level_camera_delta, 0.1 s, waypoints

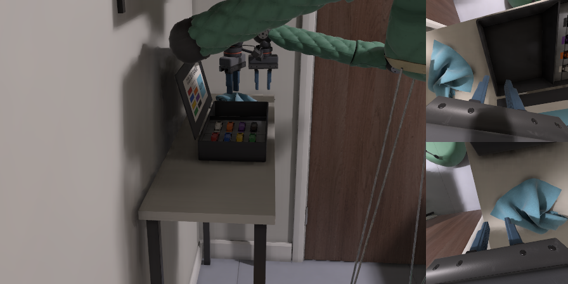R 184 513 1950, 0 100 0, -100 0 3, 34. L 63 482 1801, 0 100 -1, -53 0 -85, 34. Base. Camera 593, -1 35 94, 100 2 0

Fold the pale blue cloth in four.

R500499500500500500500 L487503541501527500500 B500500500
